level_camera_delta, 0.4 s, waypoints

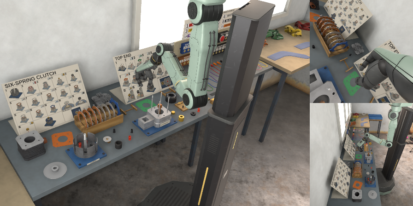R 18 988 1578, 14 99 -1, -89 13 43, 14, tips 20 33 148, 20 80 150, 8 52 89, -13 48 80. Base. Camera 1178, 4 58 82, 100 -8 0

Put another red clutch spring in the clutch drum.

R660498519514508506499t500500500i500500500m500500500r500501499 B500500500
